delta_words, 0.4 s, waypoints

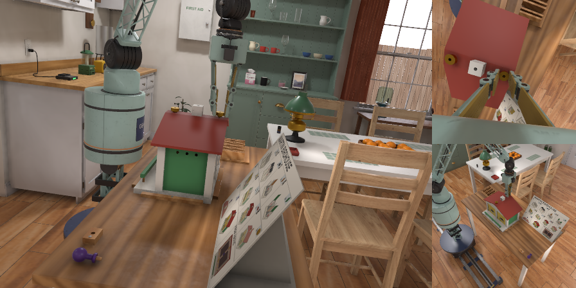R 41 218 1181, 0 100 0, 100 0 7, 29. Base. Camera 496, 3 28 96, 99 -11 0

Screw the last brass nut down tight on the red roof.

R down 1 away 1 cw 38 close 8 B500500500
